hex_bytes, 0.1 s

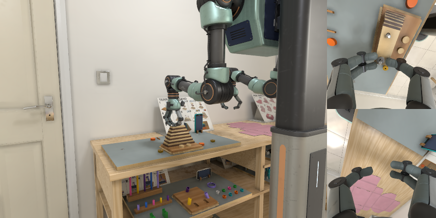R 436 135 1245, 0 100 0, -84 0 54, 35, tips 0 -26 130, 12 26 131, -12 25 131. L 49 196 1005, 0 100 0, 64 0 -77, 16, tips 0 17 129, 12 -16 130, -12 -16 130. Base. Camera 326, 0 10 99, 100 2 0

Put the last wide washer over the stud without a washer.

800800800800800800B9B8008008008008008008008008007DC7E478B7FC7FF7E3DFA800800800800800800800800800800800800
